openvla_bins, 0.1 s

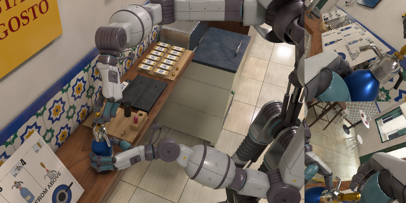R -177 42 1032, -47 76 44, 38 63 -68, 26, tips 21 34 153, 34 79 155, 9 81 155. L -192 179 1152, -85 -20 48, 51 -56 66, 69, tips 22 -12 153, 29 -101 154, 6 -102 154. Base. Camera 1021, 3 -74 -67

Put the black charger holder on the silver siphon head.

128 128 128 128 128 128 58 128 128 128 128 128 128 128 128 128 128 128 128 128 128 128 116 128 128 128 128 128 128 128 128 128 128 128 128
